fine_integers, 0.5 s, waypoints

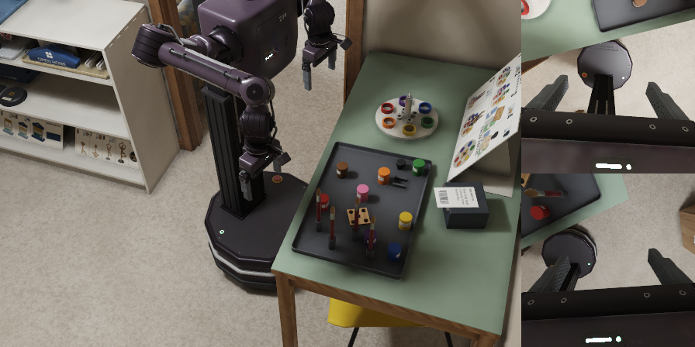R 424 -419 265, 0 0 -100, 0 -100 0, 110. L 307 -6 296, 0 0 -100, 0 -100 0, 110. Base. Camera 1179 -1187 1447, -48 49 -73, 76 64 -8
42396,-41855,26501,31409,15,-16,11000,30699,-553,29633,-31412,-10,38,11000,0,0,0

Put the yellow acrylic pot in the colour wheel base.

42432,-42070,26393,31421,14,-7,11000,30735,-781,29622,-31404,-11,27,11000,4683,-12687,-1363
